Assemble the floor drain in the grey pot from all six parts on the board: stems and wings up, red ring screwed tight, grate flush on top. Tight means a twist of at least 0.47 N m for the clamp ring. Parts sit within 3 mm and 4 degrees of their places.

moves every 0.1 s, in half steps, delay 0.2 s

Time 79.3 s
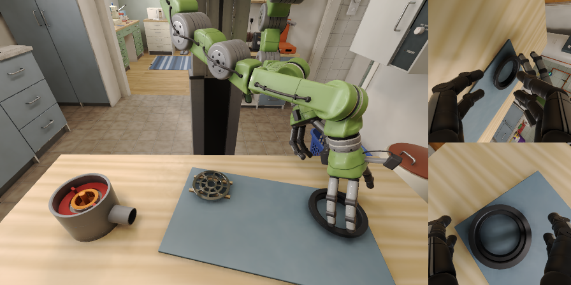C537 R587596320533588465429499430126t518416641i518583641m482583641r482417641e512536397 L579590359525568431546430446052t518534646i518466646m482466646r482535646e563559478

hold
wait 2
R496498500
hold
hold
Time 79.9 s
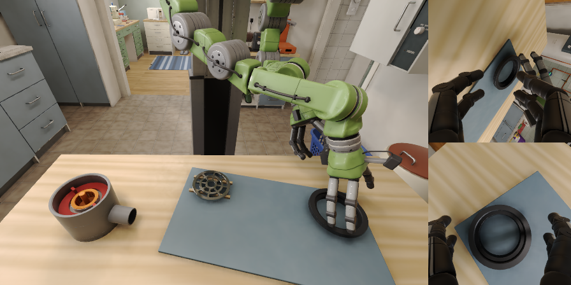C537 R587596320533588465429499430126t518416641i518583641m482583641r482417641e512536397 L579590359525568431546430446052t518534646i518466646m482466646r482535646e563559478

hold
R498498504
R498500506500500498500
R498506506
R496512506
R496526504
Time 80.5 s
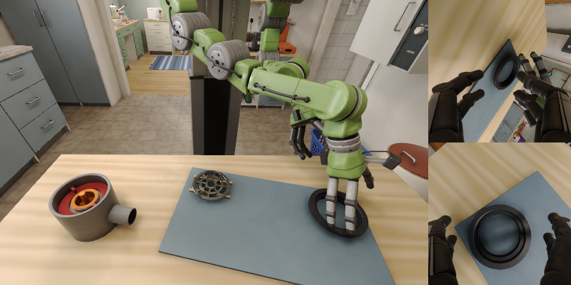C537 R587597320534587465429500430126t518416641i518583641m482583641r482417641e511537397 L579590359525568431546430446052t518534646i518466646m482466646r482535646e563559478

R498538502
R498534502
R498522502t500504502i500496502m500498501r500502501
R498510502t500509506i500491506m500492505r500508505
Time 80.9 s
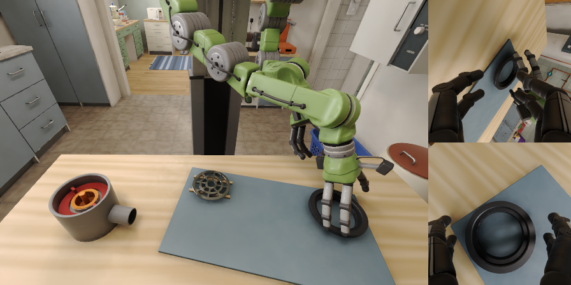C537 R587603320534587465428500430126t518416641i518583641m482583641r482417641e512538397 L579590359525568431546430446052t518534646i518466646m482466646r482535646e563559478

R498502502t500512505i500487505m500489505r500511505
Rt500510503i500487503m500489504r500511504
Rt500507501i500494501m500489502r500511502
Ri500496500m500503499r500497499
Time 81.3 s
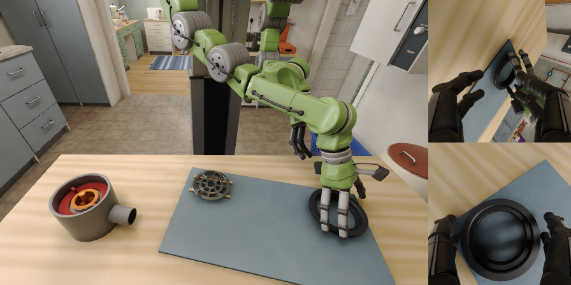C537 R587605320534587465429500430126t518427646i518573646m482576645r482425645e512538397 L579590359525568431546430446052t518534646i518466646m482466646r482535646e563559478

Rt500502500
R498498502t500499500i500494501m500490503r500511503
Rt500509504i500475503m500467506r500533506
Rt500524505i500455500m500448503r500552503
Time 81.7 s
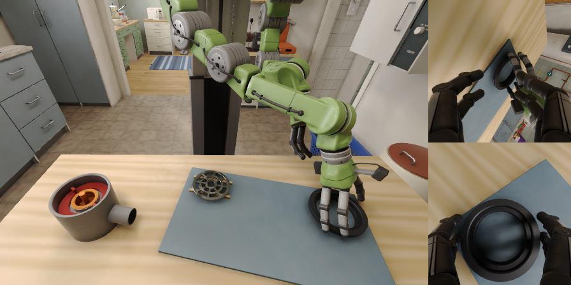C537 R587605320534587465429500430119t518432647i518567647m482577644r482423644e512538397 L579590359525568431546430446052t518534646i518466646m482466646r482535646e563559478

R496496502t500535503i500445493m500433497r500566497
R496488502t500525501i500463493m500436498r500563498
R498472500t500483494i500540499m500491502r500505501
R498448500t499477493m500487503r500504501
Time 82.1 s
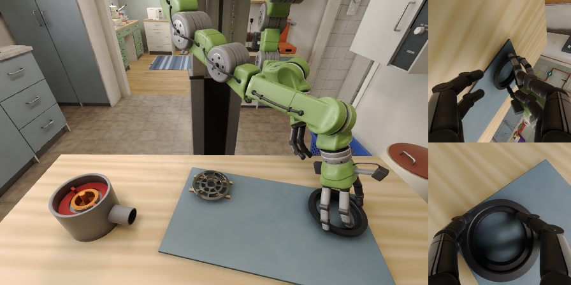C537 R587605321534587465428500430051t519451652i518518646m482575644r482431646e512538397 L579590359525568431546430446052t518534646i518466646m482466646r482535646e563559478

R498434502t499476492m500485503
R498440504t500494498m500484504r500509503
R498460504t500503501m500484504r500512503
R498480502m500483504r500514504
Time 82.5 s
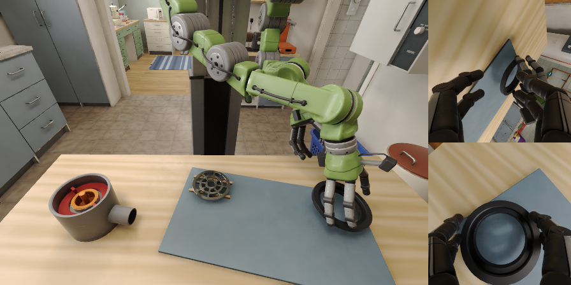C537 R587595320534587465428500430117t518429645i518563648m482573644r482426644e511537398 L579590359525568431546430446052t518534646i518466646m482466646r482535646e563559478

Rm500482504r500516504
Rm500481505r500518505
Rm500480505r500520505
Rm500478505r500521505
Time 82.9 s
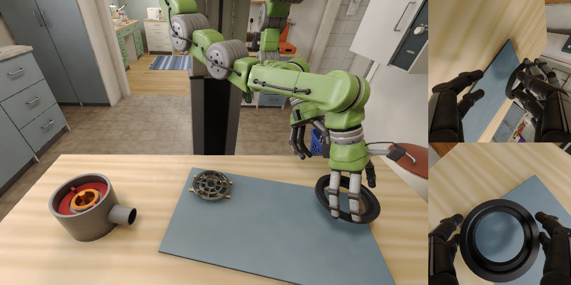C537 R587591321534587465429500430116t518434646i518566647m482572644r482426644e511536398 L579590359525568431546430446052t518534646i518466646m482466646r482535646e563559478

Rm500477505r500523505
Rm500476505r500524506
Rm500475505r500526506
Rm500474505r500527506
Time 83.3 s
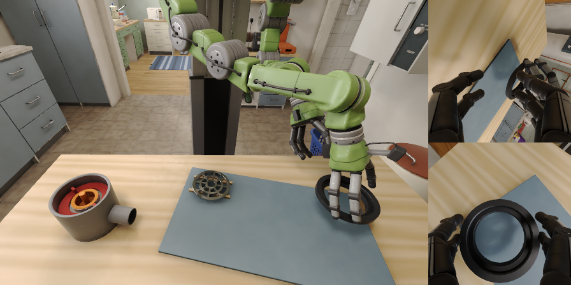C537 R587591321534587465429500430116t518434646i518566647m482572644r482426644e511536398 L579590359525568431546430446052t518534646i518466646m482466646r482535646e563559478

Rm500472505r500529506
Rm500471505r500530506
R496496502m500470505r500531506
R490488502500502500500m500468506r500533506
R478476502500504500500m500467506r500534506
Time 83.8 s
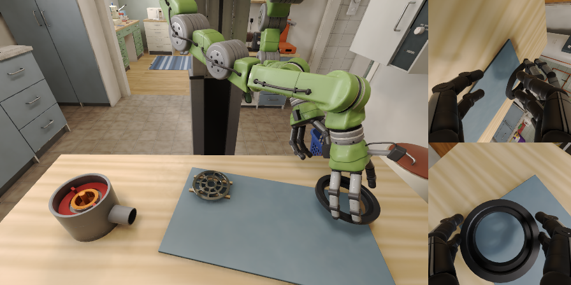C537 R587591320534587465429500430116t518434646i518566647m482572644r482427644e511536398 L579590359525568431546430446052t518534646i518466646m482466646r482535646e563559478

R454456501500508500500m500466506r500535506
R428440499500512500500m500464505r500536505
R406440497500518500500m500462505r500537505e452510517 Le500502498
R392456497502522500500m500461505r500538505
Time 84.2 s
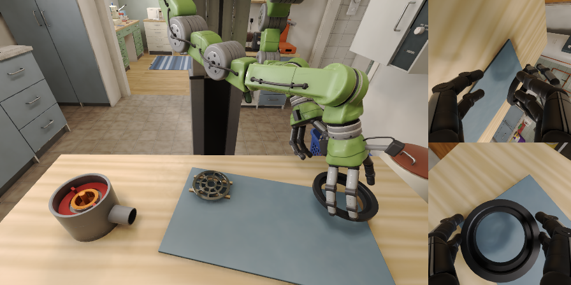C537 R581585320533587464426500433116t518434646i518566647m482573645r482428645e506539400 L579590359525569431546430446052t518534646i518466646m482466646r482535646e563559478

R384478494502522500500m500460505r500539505
R382494492502522502500m500458505r500540505
R382500490500522502500m500457504r500542505
R384500490500524502500m500456504r500543505
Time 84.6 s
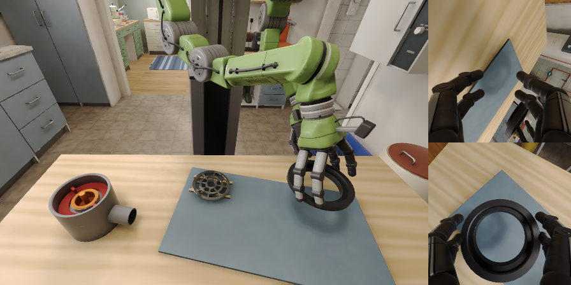C537 R559578319528587460417501444116t518434646i518566647m482573645r482428645e494543405 L579590359525568431546430446052t518534646i518466646m482466646r482535646e563559478

R384502492502524502500m500454504r500544504
R384500492502522502500m500453504r500545504
R382500492500522500500m500452504r500546504
R382500492500524500500r500547503
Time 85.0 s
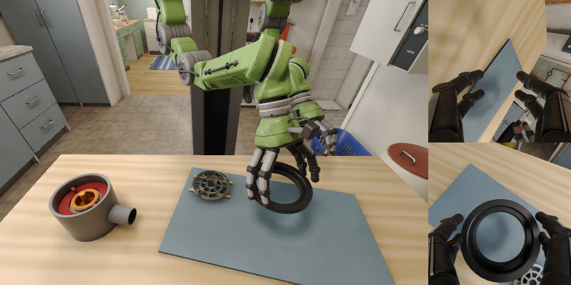C537 R535578317521587456409501458116t518434646i518566647m482573645r482428645e484547409 L579590359525568431546430446052t518534646i518466646m482466646r482535646e563559478

R382500492500524502500m500451503r500548503
R382500492502522502500m500450503r500549503
R384502494502522502500
R384502494500524502500
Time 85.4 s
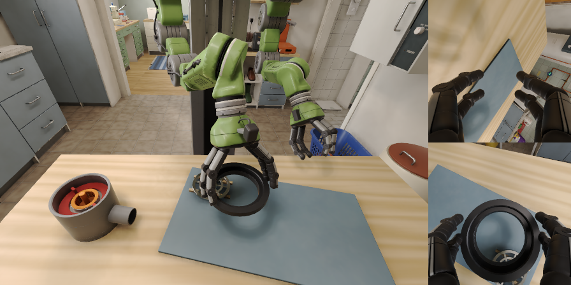C537 R510578315514587453404501473116t518434646i518566647m482573645r482428645e476550413 L579590359525568431546430446052t518534646i518466646m482466646r482535646e563559478

R384500496500524502500
R384498498500522502500
R384500500500522502500
R384500502500524502500
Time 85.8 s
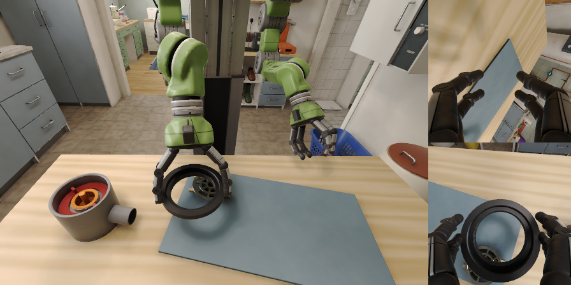C537 R486578314506587452401501489116t518434646i518566647m482573645r482428645e469551415 L579590359525568431546430446052t518534646i518466646m482466646r482535646e563559478

R386500504500524500500
R386500506500522500500
R386498510500522502500
R388498513502524502500
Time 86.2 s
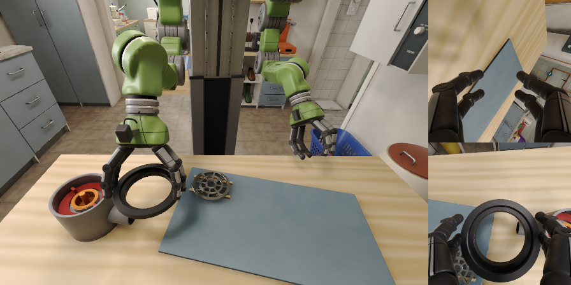C537 R462578314499587451400502505116t518434646i518566647m482573645r482428645e464552416 L579590359525568431546430446052t518534646i518466646m482466646r482535646e563559478

R392498515500522502500
R400498517500520502500
R422500517500516502500
R448498513500512500500
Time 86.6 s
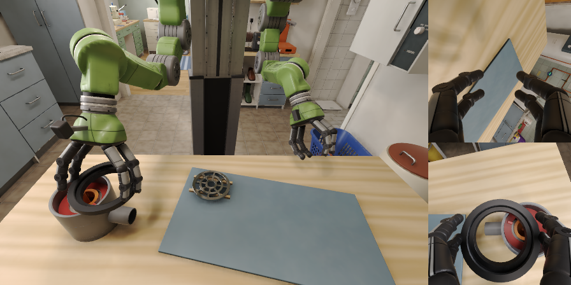C537 R438578316491587452402501521116t518434646i518566647m482573645r482428645e459551417 L579590359525568431546429446052t518534646i518466646m482466646r482535646e563559478

R474498508
R490498504
hold
hold
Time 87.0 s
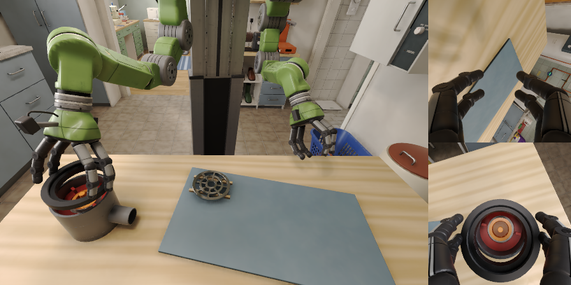C537 R428579318488588453404501527116t518434646i518566647m482573645r482428645e457551417 L579590359525568431546429446052t518534646i518466646m482466646r482535646e563559478

hold
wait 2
R504496504
hold
hold
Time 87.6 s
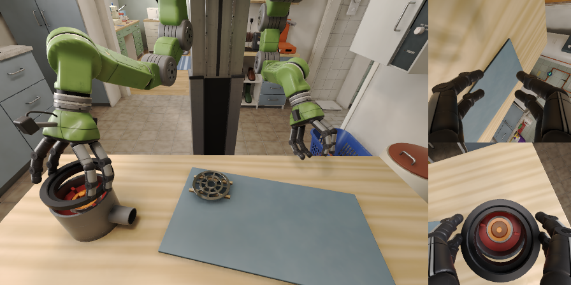C537 R429578318488587453404501527116t518434646i518566647m482573645r482428645e457551417 L579590359525568431546429446052t518534646i518466646m482466646r482535646e563559478

hold
R500500500
R498502496
R498504490
R498506488
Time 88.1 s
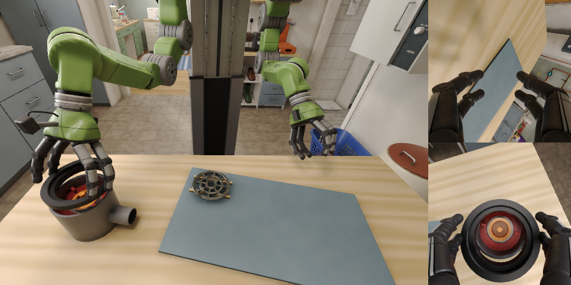C537 R429579318488588453404501527116t518434646i518566647m482573645r482428645e457551416 L579590359525568431546429446052t518534646i518466646m482466646r482535646e563559478

R498506490
R498508494
R500512498
R500516502
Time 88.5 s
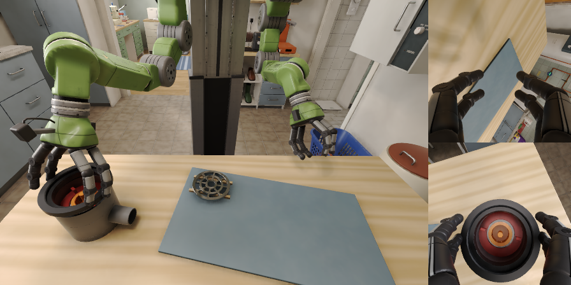C537 R428581315488588453404501527116t518434646i518566647m482573645r482428645e456551414 L579590359525568431546429446052t518534646i518466646m482466646r482535646e563559478

R500512504
R500508504
hold
R500504500t500496500i500505500m500454506r500545506
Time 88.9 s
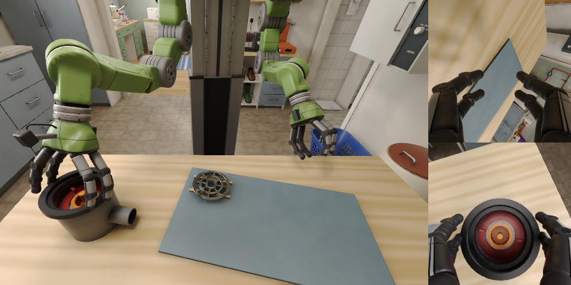C537 R428583315488587453404501527116t518434646i518566647m482573645r482428645e457552415 L579590359525568431546429446052t518534646i518466646m482466646r482535646e563559478

Rt500490499i500510499m500461508r500538508
Rt500486496i500514496m500468508r500530508
R502502504500500500500t500489496i500511496m500470508r500527507
Rm500472507r500526506
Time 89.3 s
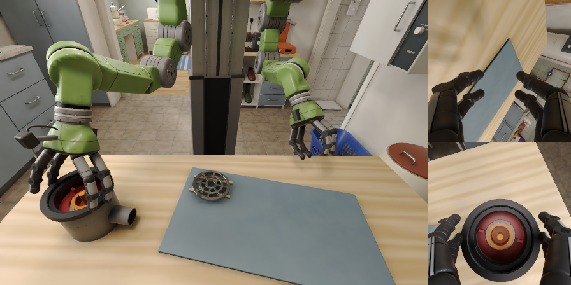C537 R428583315487587453404501528126t518424645i518575645m482574646r482428646e457552415 L579590359525568431546429446052t518534646i518466646m482466646r482535646e563559478

Rm500474506r500524506
R500504502i500501499m500475506r500522506
Rm500477505r500520505
Rm500479505r500518505
Rm500481505r500517505
Rm500483504r500515504
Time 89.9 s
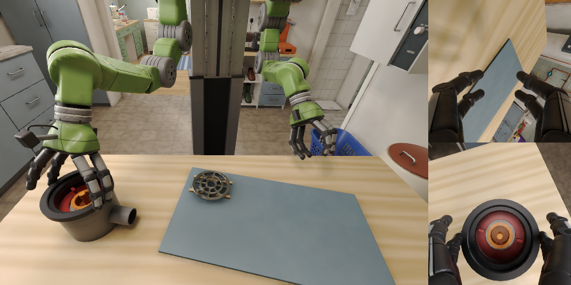C537 R428583315487587453404501527126t518418642i518582642m482574646r482426646e457552415 L579590359525568431546429446052t518534646i518466646m482466646r482535646e563560478

Rm500485504r500513504
Rm500486504r500511503
Rm500488504r500510503
Rm500490503r500508502
Rm500491503r500507502
Rm500493502r500505501
Rm500494502r500504501
Rm500496501r500502501
Rm500497501r500501500
Rm500499500r500499500
Rm500500499r500499500
Rm500501499r500498499
Rm500503499r500497499
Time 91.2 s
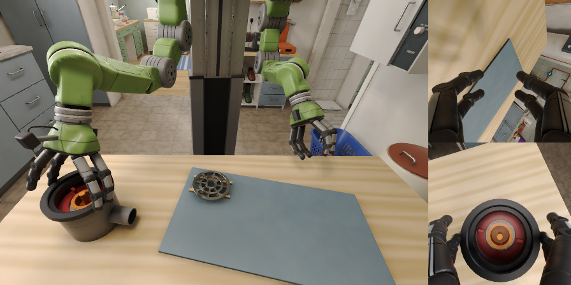C537 R428584315487588453404501528126t518418642i518582642m482575645r482424644e457553415 L579590359525568431546429446052t518534646i518466646m482466646r482535646e563560478

Rm500504499r500496498
Rm500505498r500496498
Rm500504499
Rm500503499r500498499
hold
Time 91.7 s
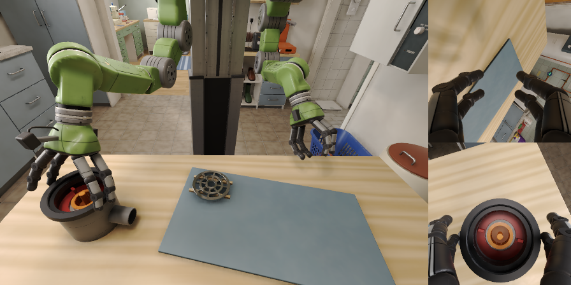C537 R428584315487588453404501528126t518418642i518582642m482580643r482419642e457553415 L579590359525568431546429446052t518534646i518466646m482466646r482535646e563559478

hold
R502488502
R504474502
R516454506502498500500
R532442510502496500500t500504502i500497501m500496502r500502501
R560450513504490500500t500510504i500492504m500491504r500507504
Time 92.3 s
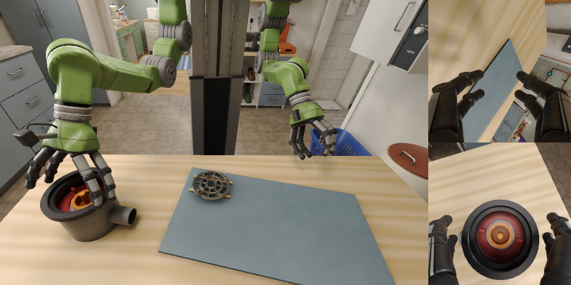C537 R429581315487588453404501527126t518418642i518582642m482582642r482418642e457551414 L579590359525568431546429446052t518534646i518466646m482466646r482535646e563559478

R586472513506486500500t500512504i500489504m500487504r500511504
R602496511506482502500m500489503r500510504
R610512507506482500500i500491502m500490501r500509502
R612526505506482500500t500502500i500489501m500489500r500511501
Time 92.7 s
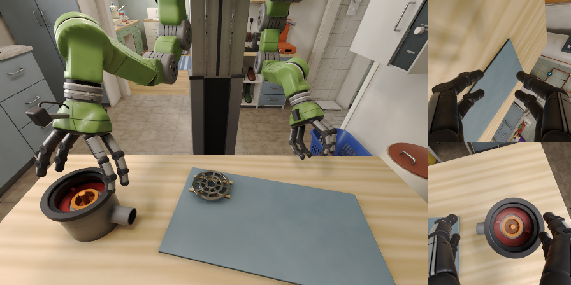C537 R442573318490589455402499520126t518429646i518573646m482572646r482426645e461549415 L579590359525568431546429446052t518534646i518466646m482466646r482535646e563559478

R608534505506482500500t500503500i500487500m500488500r500512500
R606542509506480498500t500507500i500488500m500489500r500511500
R604544515504480498500t500510500i500489500m500488500r500511500
R602542525504482498500t500510500i500488500m500488500r500511500
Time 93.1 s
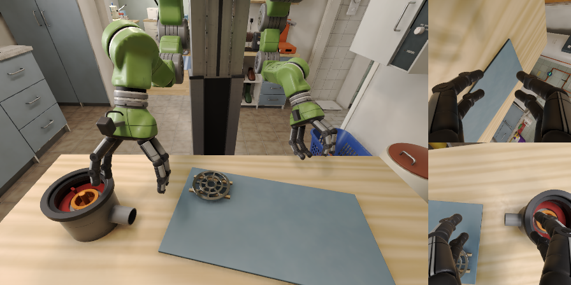C537 R466579319495591458400498507110t518433647i518559647m482558647r482440647e467551417 L579590359525568431546429446052t518534646i518466646m482466646r482535646e563559478

R602542537504482498500t500509500i500488500m500488500r500511500e518508526 Le500502500
R593542549504482498500t500508500i500488500m500495500r500511500
R585542559502482498500t500509500i500495500m500495500r500505500
R571538563502484498500t500509500i500496500m500496500r500505500
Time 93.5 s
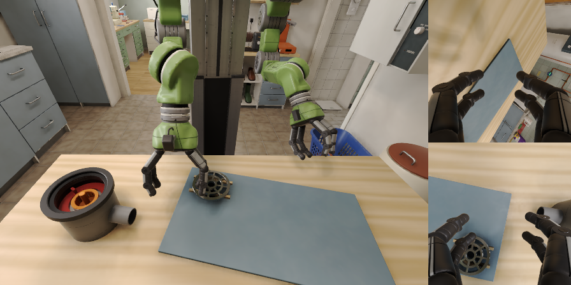C537 R487588324501592461400498494084t518446647i518546647m482544647r482453647e471553422 L579590359525568431546429446052t518534646i518466646m482466646r482535646e563560478

R557534561502486498500t500510500r500504500
R535524546502492498500t500501500i500493500m500494500r500507500
R520512528502496498500t500513499i500476496m500477496r500524496
R508504512t500503500i500501500m500501500r500500499
